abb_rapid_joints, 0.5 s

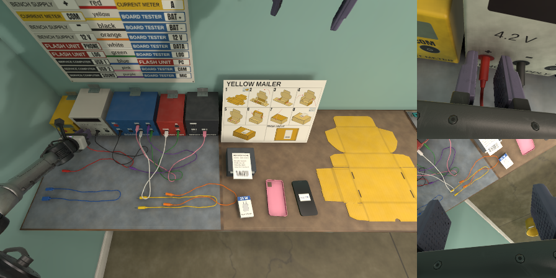R joints 126 -8 -125 38 -39 98 -142, 613 25 643, 0 0 -100, 0 -100 0, 94. L joints -17 56 -2 64 0 -1 -113, 374 742 63, 76 36 -54, 43 -90 0, 22. Torso joints 492. Base. Camera 219 28 823, 43 21 -88, 43 -90 0
T_ROB_R: MoveAbsJ [125.6,-8.1,-124.7,37.7,-38.8,97.5,-142.1], vmax, fine, tool0;
T_ROB_R: g_MoveTo 94.0;
T_ROB_L: MoveAbsJ [-17.2,56.0,-2.5,63.9,0.1,-1.5,-112.7], vmax, fine, tool0;
T_ROB_L: g_MoveTo 22.1;
Set_torso [492.1];
Set_base [0.0,0.0,0.0];

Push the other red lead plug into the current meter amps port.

T_ROB_L: MoveAbsJ [-23.7,55.5,4.0,71.0,-0.1,-6.7,-111.9], vmax, fine, tool0;
T_ROB_L: g_MoveTo 40.1;
